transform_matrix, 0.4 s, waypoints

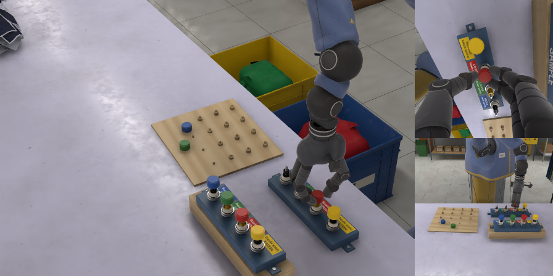R 657 -419 995, -1 1 -100, 55 -84 -1, 20, tips 0 -22 176, 15 20 178, -15 20 178. Base. Camera 1848 -162 2124, -71 -32 -62, -38 92 -4
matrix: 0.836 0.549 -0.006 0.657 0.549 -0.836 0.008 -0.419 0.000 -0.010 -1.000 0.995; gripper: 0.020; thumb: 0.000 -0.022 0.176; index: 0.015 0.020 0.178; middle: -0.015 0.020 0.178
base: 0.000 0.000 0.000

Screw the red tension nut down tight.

matrix: 0.989 -0.149 -0.002 0.658 -0.149 -0.989 0.011 -0.419 -0.004 -0.011 -1.000 0.995; gripper: 0.003; thumb: 0.000 -0.003 0.169; index: 0.015 0.004 0.173; middle: -0.015 0.007 0.173
